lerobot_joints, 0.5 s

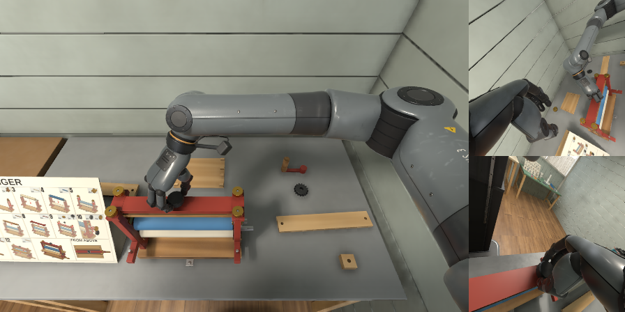R joints 80 28 -76 99 113 -64 -57, 392 139 294, 0 0 -100, -72 70 0, 30, tips 17 25 123, 26 72 124, 6 71 124, -13 41 62. L joints 87 137 -55 129 140 -72 -14, 376 350 609, 1 0 -100, -82 57 -1, 37, tips 17 -20 124, 26 -74 125, 6 -74 125, -13 -40 67. Torso joints 781. Base. Head 0 50. Camera 127 0 771, 64 0 -77, 0 -100 0
{"right_j1.pos": 79.6, "right_j2.pos": 27.6, "right_j3.pos": -75.9, "right_j4.pos": 99.3, "right_j5.pos": 113.3, "right_j6.pos": -63.7, "right_j7.pos": -57.4, "right_grip.pos": 31, "right_thumb_x.pos": 16.8, "right_thumb_y.pos": 24.9, "right_thumb_z.pos": 122.7, "right_index_x.pos": 25.8, "right_index_y.pos": 72.1, "right_index_z.pos": 124.3, "right_middle_x.pos": 5.6, "right_middle_y.pos": 70.7, "right_middle_z.pos": 123.6, "right_ring_x.pos": -13.2, "right_ring_y.pos": 40.5, "right_ring_z.pos": 62.1, "left_j1.pos": 87.2, "left_j2.pos": 137.0, "left_j3.pos": -54.7, "left_j4.pos": 129.0, "left_j5.pos": 139.6, "left_j6.pos": -72.0, "left_j7.pos": -14.0, "left_grip.pos": 39, "left_thumb_x.pos": 16.9, "left_thumb_y.pos": -20.1, "left_thumb_z.pos": 123.9, "left_index_x.pos": 26.0, "left_index_y.pos": -73.8, "left_index_z.pos": 125.1, "left_middle_x.pos": 5.6, "left_middle_y.pos": -73.9, "left_middle_z.pos": 124.5, "left_ring_x.pos": -13.1, "left_ring_y.pos": -40.0, "left_ring_z.pos": 66.7, "t1.pos": 781.3, "forward.pos": 0.0, "left.pos": 0.0, "turn_left.pos": 0.0, "pan.pos": -0.1, "tilt.pos": 50.5}

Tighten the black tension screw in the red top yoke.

{"right_j1.pos": 84.1, "right_j2.pos": 37.3, "right_j3.pos": -86.3, "right_j4.pos": 115.7, "right_j5.pos": 90.7, "right_j6.pos": -40.6, "right_j7.pos": -10.6, "right_grip.pos": 16, "right_thumb_x.pos": 19.8, "right_thumb_y.pos": 47.8, "right_thumb_z.pos": 116.7, "right_index_x.pos": 24.8, "right_index_y.pos": 58.2, "right_index_z.pos": 121.3, "right_middle_x.pos": 5.6, "right_middle_y.pos": 60.0, "right_middle_z.pos": 120.7, "right_ring_x.pos": -13.3, "right_ring_y.pos": 41.6, "right_ring_z.pos": 57.7, "left_j1.pos": 87.2, "left_j2.pos": 136.7, "left_j3.pos": -54.7, "left_j4.pos": 128.7, "left_j5.pos": 139.5, "left_j6.pos": -72.1, "left_j7.pos": -13.9, "left_grip.pos": 39, "left_thumb_x.pos": 17.5, "left_thumb_y.pos": -19.8, "left_thumb_z.pos": 123.5, "left_index_x.pos": 25.8, "left_index_y.pos": -73.8, "left_index_z.pos": 125.2, "left_middle_x.pos": 5.6, "left_middle_y.pos": -73.7, "left_middle_z.pos": 124.5, "left_ring_x.pos": -13.2, "left_ring_y.pos": -40.0, "left_ring_z.pos": 66.8, "t1.pos": 779.9, "forward.pos": 0.0, "left.pos": 0.0, "turn_left.pos": 0.0, "pan.pos": -0.1, "tilt.pos": 50.5}
